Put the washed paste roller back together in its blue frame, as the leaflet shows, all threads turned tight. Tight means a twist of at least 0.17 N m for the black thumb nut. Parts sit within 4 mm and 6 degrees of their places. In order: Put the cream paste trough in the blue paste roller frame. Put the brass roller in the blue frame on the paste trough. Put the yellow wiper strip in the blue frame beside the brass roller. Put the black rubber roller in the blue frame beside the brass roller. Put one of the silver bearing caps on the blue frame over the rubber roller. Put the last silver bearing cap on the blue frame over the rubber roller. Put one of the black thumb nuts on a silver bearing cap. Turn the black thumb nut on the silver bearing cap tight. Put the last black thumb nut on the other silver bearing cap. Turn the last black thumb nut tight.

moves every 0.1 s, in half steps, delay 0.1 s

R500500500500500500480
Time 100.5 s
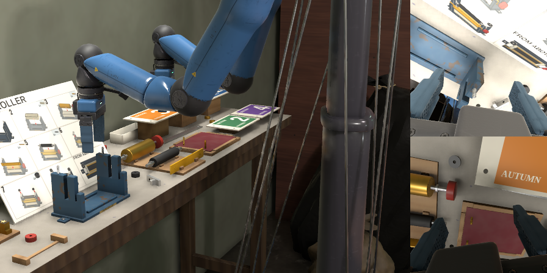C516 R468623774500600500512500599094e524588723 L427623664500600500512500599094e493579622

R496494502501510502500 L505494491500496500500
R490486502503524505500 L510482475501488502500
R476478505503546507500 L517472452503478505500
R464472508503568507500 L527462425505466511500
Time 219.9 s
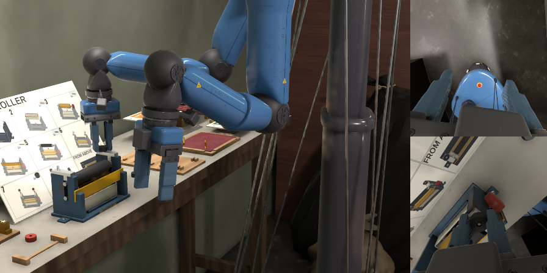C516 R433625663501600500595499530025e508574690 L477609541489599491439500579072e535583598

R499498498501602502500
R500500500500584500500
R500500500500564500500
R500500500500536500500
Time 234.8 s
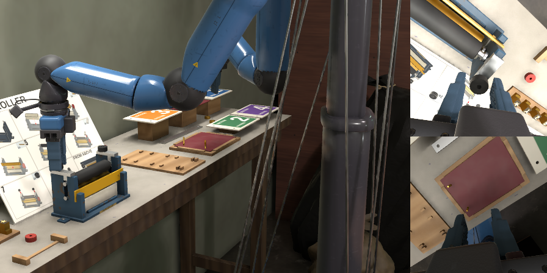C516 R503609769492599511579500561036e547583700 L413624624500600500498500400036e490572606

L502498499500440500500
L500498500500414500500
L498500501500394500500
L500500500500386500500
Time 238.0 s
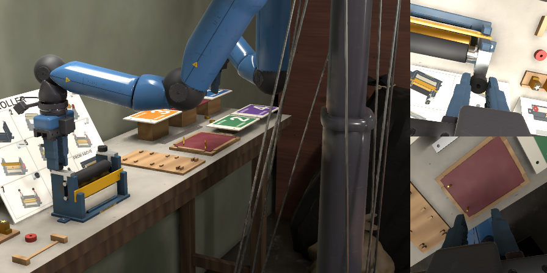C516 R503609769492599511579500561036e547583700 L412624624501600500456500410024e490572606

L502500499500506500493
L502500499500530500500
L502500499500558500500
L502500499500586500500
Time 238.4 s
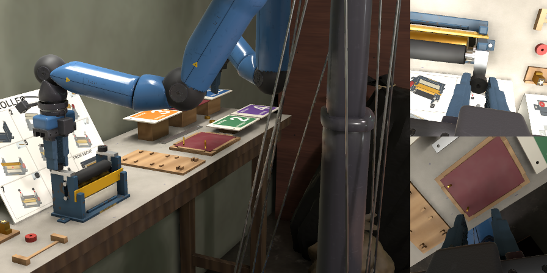C516 R503609769492599511579500561036e547583700 L412624624500600500442500418024e490572606

L502500499500606500500
L500500500500614500500
L500500500500616500500
L500500500500616500500
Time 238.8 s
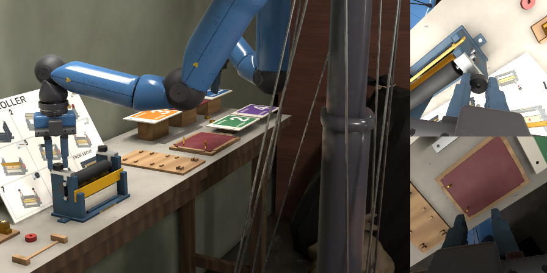C516 R503609769492599511579500561036e547583700 L413624624500600500401500485024e490572606

L499500498500616500500
L499500498500616500500
L499500498500616500500
L499500498500616500500
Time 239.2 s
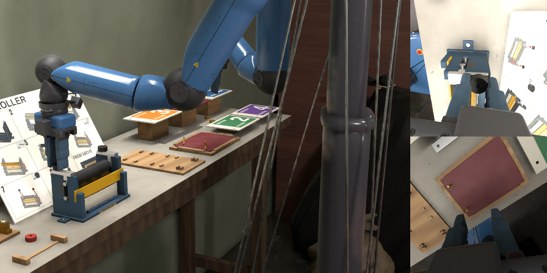C516 R503609769492599511579500561036e547583700 L413624624500600500426500567024e490572606

L499500498500616500500
L500500500500616500500
L498500501500614500500
L498500501500614500500
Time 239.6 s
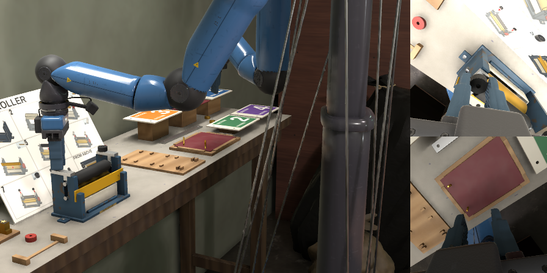C516 R503609769492599511579500561036e547583700 L413624624500600500505500600024e490572606

L498500501501616502500
L498500501500616500500
L498500501500616500500
L498500501500616500500
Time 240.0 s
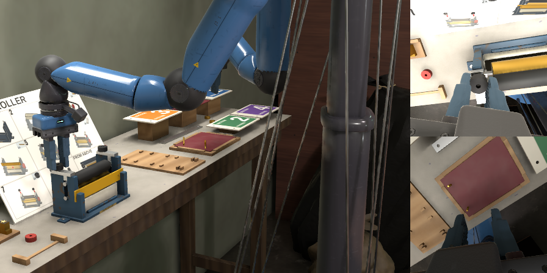C516 R503609768492599511579500561036e547583700 L413624624500600500581500559024e490572606

L498500501500614500500
L501500502500616500500
L501500502500616500500
L501498502500616500500
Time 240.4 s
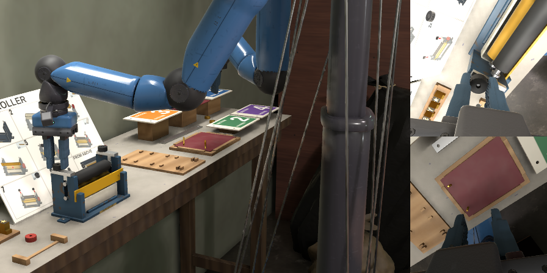C516 R503609768492599511579500561036e547583700 L413624624500600500597500475024e490572606

L501498502500616500500
L501498502500616500500
L501498502500612500500
L501498502500596500500
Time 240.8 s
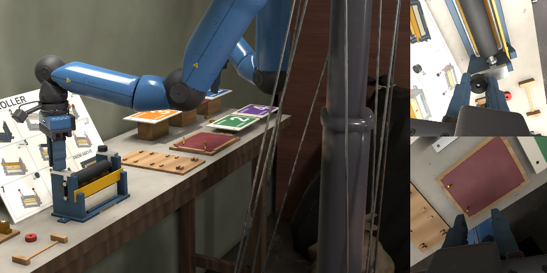C516 R503609768492599511579500561036e547583700 L412624624500600500542500409024e490572606

L501498502500574500500
L500498500500542500500
hold
hold
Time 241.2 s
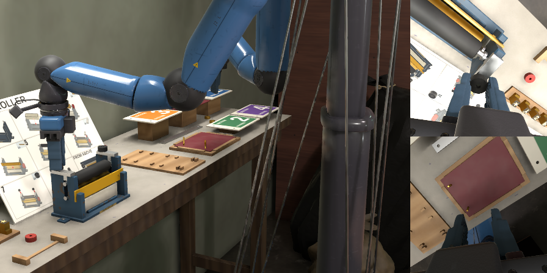C516 R503609769492599511579500561036e547583700 L412624624500600500498500400024e490572606

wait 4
L502496499
hold
hold
hold
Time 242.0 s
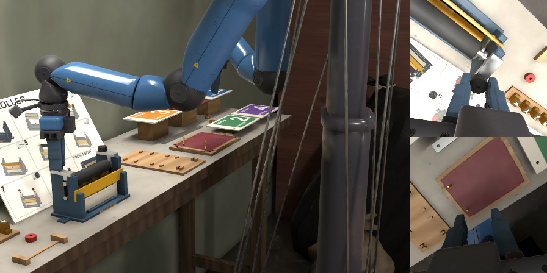C516 R503609769492599511579500561036e547583700 L412624624500600500498500400024e490572606

L500496500500500500512
hold
hold
hold
L503500501499496498500
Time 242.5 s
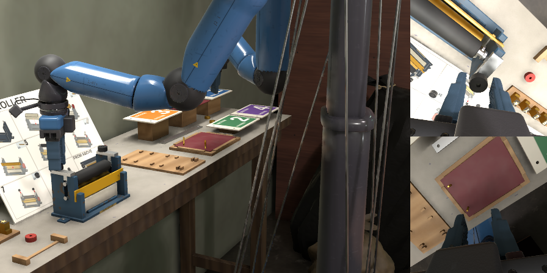C516 R503609769492599511579500561036e547583700 L412623624500600500498500400036e490572606

L503502501500470500500
L500500500500440500500
L502500499500414500500
L500500500500396500500
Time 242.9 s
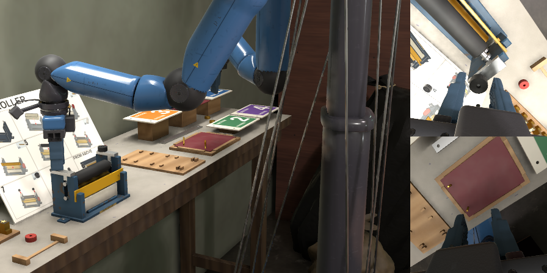C516 R503609769492599511579500561036e547583700 L413624624500600500522500402036e490572606

L500500500500386500500
L500498500500384500500
L500500500500386500500
L500500500500384500500
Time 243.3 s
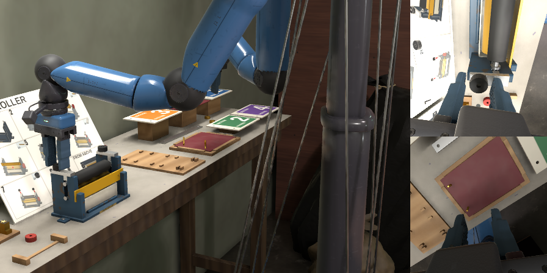C516 R503609769492599511579500561036e547583700 L412623624500600500587500451036e490572606

L500500500500384500500
L502498499500384500500
L502498499500386500500
L500500500500386500500
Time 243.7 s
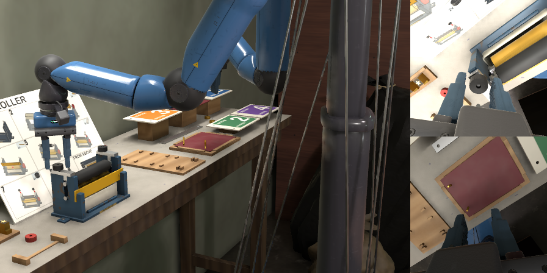C516 R503609769492599511579500561036e547583700 L413623624500600500593500536036e490572606

L500500500500384500500
L500500500501384502500
L500500500501384502500
L500500500502384499500
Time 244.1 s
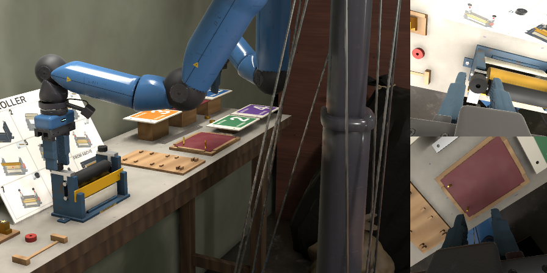C516 R503609769492599511579500561036e547583700 L412624624499600500531500595036e490572606

L500498500502384499500
L500498500500386500500
L500500500500386500500
L500500500500384500500
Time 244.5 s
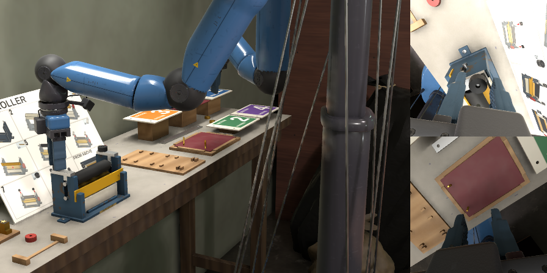C516 R503609769492599511579500561036e547583700 L412623624500600500446500584036e490572606

L502500499500384500500
L502500499500386500500
L500500500500386500500
L500498500500384500500
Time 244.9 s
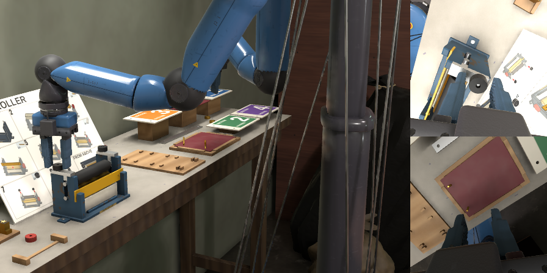C516 R503609769492599511579500561036e547583700 L413624624500600499401500511036e490572606

L500498500500384500500
L500500500500388500500
L500500500501404502500
L502500499501426502482
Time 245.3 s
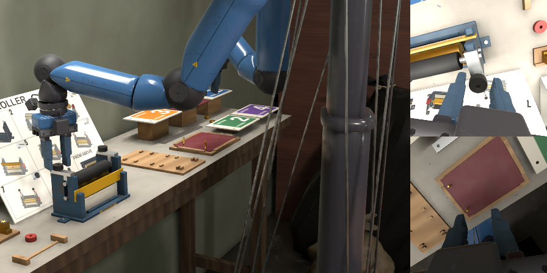C516 R503609769492599511579500561036e547583700 L412624624501600500428500431036e490572606

L502500499500460500500
L500498500500488500500
L500498500500498500500
hold
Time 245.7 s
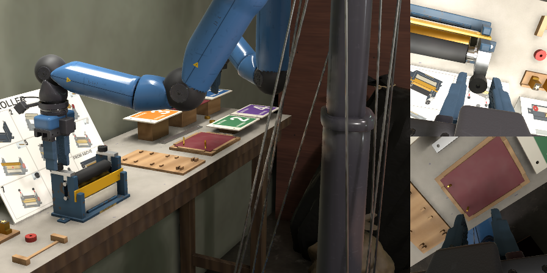C516 R503609769492599511579500561036e547583700 L413624624500600500456500410026e490572606

L500500500
L500500500500506500500
L500500500500530500492
L500500500500558500500
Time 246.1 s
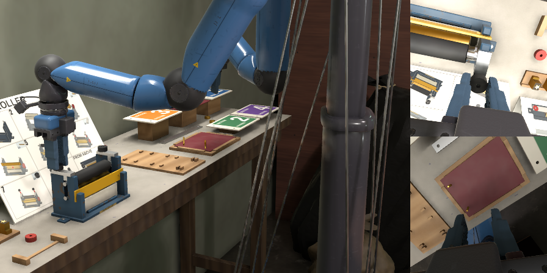C516 R503609769492599511579500561036e547583700 L413623624500600500455500411024e490572606

L500500500500586500500
L500500500500606500500
L500500500500614500500
L500500500500616500500
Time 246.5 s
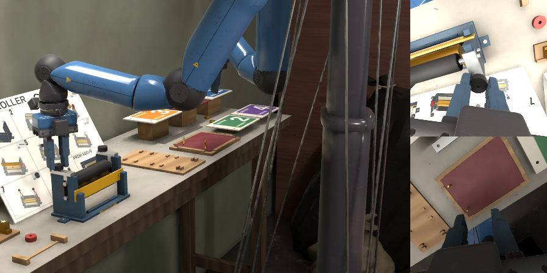C516 R503609769492599511579500561036e547583700 L413624624500600500411500454024e490572606

L500500500500616500500
L500500500500616500500
L500500500498616501500
L500500500500616500500
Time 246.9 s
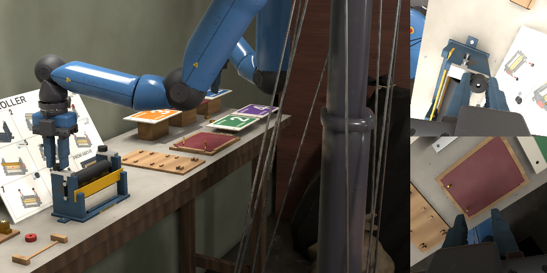C516 R503609769492599511579500561036e547583700 L413624624500600500408500539024e490572606

L500500500500614500500
L500500500500616500500
L500500500500616500500
L500500500500614500500
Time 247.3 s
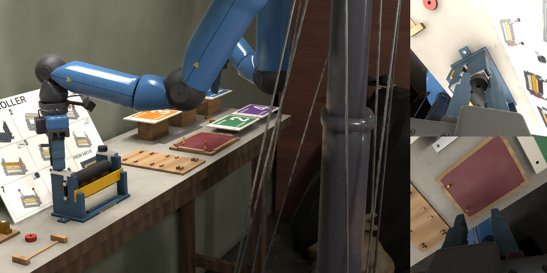C516 R503609769492599511579500561036e547583700 L413624624500600500473500596024e490572606

L500500500500616500500
L500500500500616500500
L500500500500616500500
L500500500500616500500
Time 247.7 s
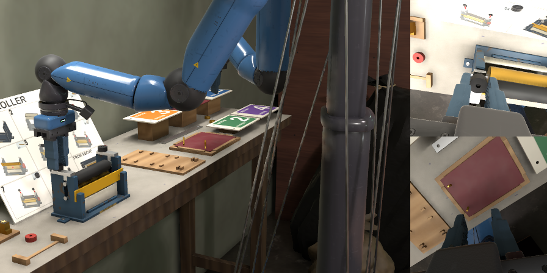C516 R503609769492599511579500561036e547583700 L413624624500600500557500582024e490572606

L500500500500616500500
L500500500500616500500
L500500500500616500500
L500500500500614500500
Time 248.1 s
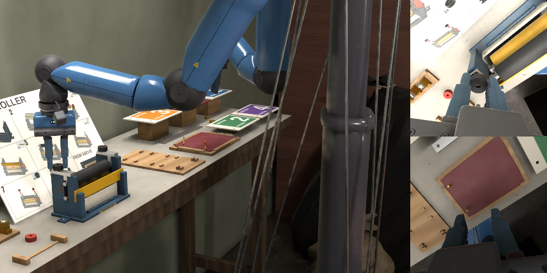C516 R503609769492599511579500561036e547583700 L413624624500600500600500508024e490572606

L500500500500614500500
L500500500500616500500
L500500500500616500500
L500500500500612500500
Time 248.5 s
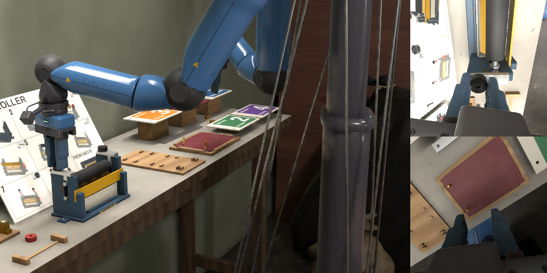C516 R503609769492599511579500561036e547583700 L413624624500600500569500428024e490572606

L500500500500596500500
L500500500500574500500
L500500500500542500500
L500500500500514500500
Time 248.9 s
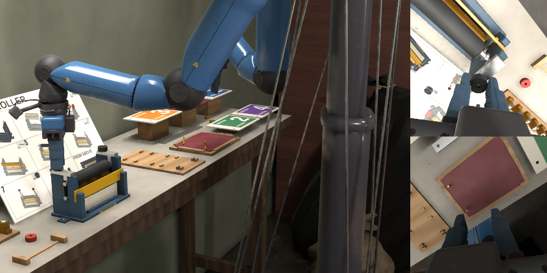C516 R503609769492599511579500561036e547583700 L413624624500600500504500400024e490572606

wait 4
L500502500
hold
hold
L500502500500500500512
hold
hold
hold
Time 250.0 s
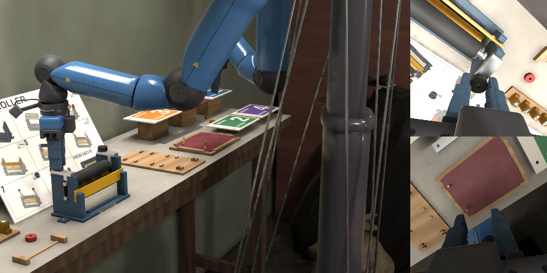C516 R503609769492599511579500561036e547583700 L413624624500600500498500400024e490572606

hold
hold
L500500500500484500500
L500500500500456500500
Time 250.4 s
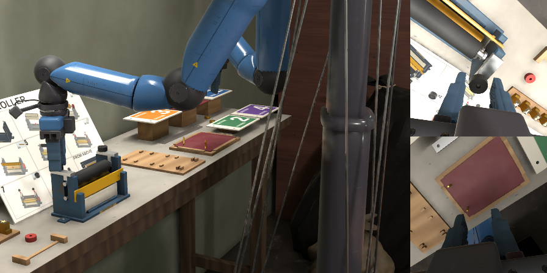C516 R503609769492599511579500561036e547583700 L412624624501600500498500400036e490572606

L500498500500426500500
L500498500500402500500
L500500500500390500500
L502500499500386500500
